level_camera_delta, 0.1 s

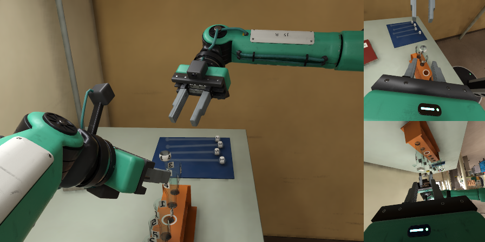R -4 241 557, -39 51 -77, 89 -1 -46, 36. L -61 288 440, 49 57 66, 80 1 -60, 39. Camera 449, -2 41 91, 100 4 0

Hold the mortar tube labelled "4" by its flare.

R498501496 L503505503
